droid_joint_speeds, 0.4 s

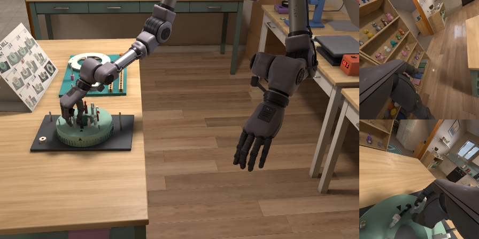R joints 20 5 55 -2 -35 16, 592 -340 89, 7 4 -100, 97 -24 6, 7, tips 15 30 124, 22 62 126, 5 43 73, -11 41 65, -27 38 59. L joints 24 25 91 24 -78 0, 592 424 327, 0 0 -100, -100 0 0, 96, tips 15 12 123, 26 -105 124, 5 -106 125, -16 -106 122, -40 -102 103. Torso joints 787. Base. Camera 1349 760 947, -67 -51 -55, -62 78 3

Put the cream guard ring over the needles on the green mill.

[-0.11, 0.03, 0.53, 0.05, -0.42, -0.02, 0.92, 0.000, 0.000, 0.000, 0.000, 0.000, 0.000, 0.000, 0.000, 0.000, 0.000, -0.001, 0.003, 0.000, 0.000, 0.000, 0.00, 0.00, 0.00, 0.00, 0.00, 0.00, 0.00, 0.000, 0.000, 0.000, 0.000, 0.000, 0.000, 0.000, 0.000, 0.000, 0.000, 0.000, 0.000, 0.000, 0.000, 0.000, 0.000, 0.000, 0.000, 0.000]
